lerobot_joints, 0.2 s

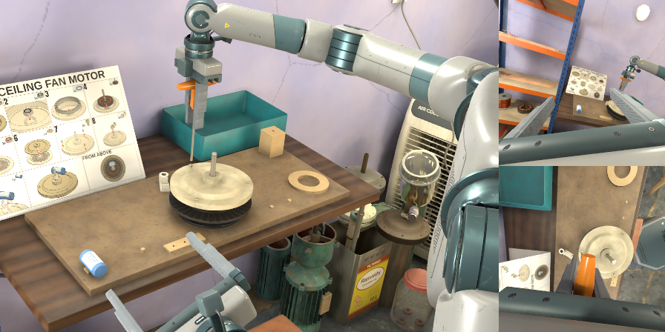R joints 78 48 -69 70 -102 98 145, 704 -453 222, 0 0 -100, -82 58 0, 23. L joints -6 20 16 144 -114 58 4, 502 202 307, 77 -63 -8, -55 -72 43, 128. Torso joints 760. Base. Camera 190 914 920, 23 -85 -48, -95 -31 10
{"right_j1.pos": 77.9, "right_j2.pos": 47.7, "right_j3.pos": -69.1, "right_j4.pos": 69.8, "right_j5.pos": -101.7, "right_j6.pos": 98.3, "right_j7.pos": 145.1, "right_grip.pos": 18, "left_j1.pos": -6.4, "left_j2.pos": 20.1, "left_j3.pos": 15.8, "left_j4.pos": 144.1, "left_j5.pos": -113.7, "left_j6.pos": 58.2, "left_j7.pos": 3.8, "left_grip.pos": 100, "t1.pos": 759.7, "forward.pos": 0.0, "left.pos": 0.0, "turn_left.pos": 0.0}

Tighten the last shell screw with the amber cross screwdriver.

{"right_j1.pos": 79.0, "right_j2.pos": 47.5, "right_j3.pos": -70.9, "right_j4.pos": 69.1, "right_j5.pos": -100.9, "right_j6.pos": 97.6, "right_j7.pos": 108.0, "right_grip.pos": 8, "left_j1.pos": -6.4, "left_j2.pos": 20.1, "left_j3.pos": 15.8, "left_j4.pos": 144.1, "left_j5.pos": -113.7, "left_j6.pos": 58.2, "left_j7.pos": 3.8, "left_grip.pos": 100, "t1.pos": 759.8, "forward.pos": -0.1, "left.pos": 0.0, "turn_left.pos": 0.0}
